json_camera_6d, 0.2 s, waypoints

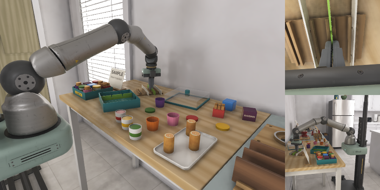R 55 -49 1110, 1 95 32, 97 -9 22, 2. Base. Camera 339, -1 -95 -31
{"arm": {"position": [0.055, -0.049, 1.110], "rotation": [-0.240, -0.306, 0.921, 0.971, -0.086, 0.224], "gripper": 0.002}, "base": [0.000, 0.000, 0.000]}

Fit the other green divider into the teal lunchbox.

{"arm": {"position": [0.055, -0.059, 1.107], "rotation": [-0.225, -0.307, 0.925, 0.974, -0.083, 0.210], "gripper": 0.000}, "base": [0.000, 0.000, 0.000]}
